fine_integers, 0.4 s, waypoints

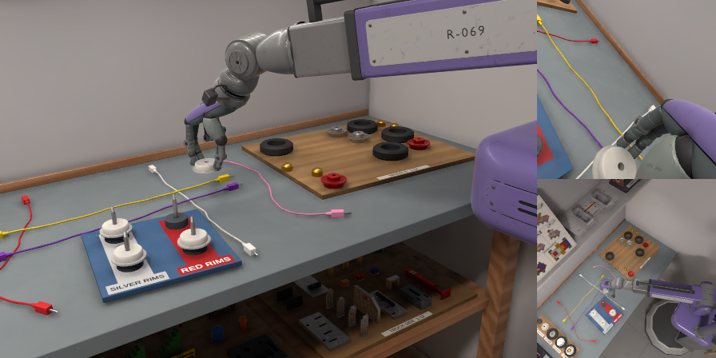R 667 250 105, 0 -1 -100, 96 27 0, 39, tips 15 20 122, 24 74 123, 6 73 124, -8 29 70, -17 31 62. Base. Camera -196 693 447, 77 -52 -37, -57 -82 -3
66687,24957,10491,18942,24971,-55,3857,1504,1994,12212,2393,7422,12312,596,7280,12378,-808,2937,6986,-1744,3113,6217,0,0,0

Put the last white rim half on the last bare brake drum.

63201,32724,10522,18427,25501,27,2409,1501,2653,12110,2300,7320,12339,600,6578,12168,-802,2862,6451,-1649,3122,5906,-1,1,0
